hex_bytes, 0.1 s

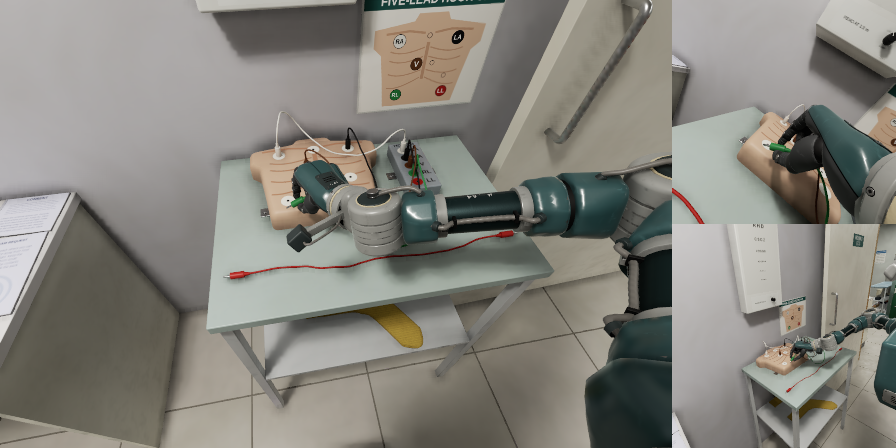R -69 429 420, -35 85 40, -39 -52 76, 2, tips 16 34 125, 16 57 126, 7 45 65, -10 42 58, -22 41 53. Base. Head -10 50. Camera 528, 0 77 64, 100 0 0

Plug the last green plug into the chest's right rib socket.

81C8337E487D6E2767FFF8028147F48017EA7F18008008008017FF80E800800800800800800800800
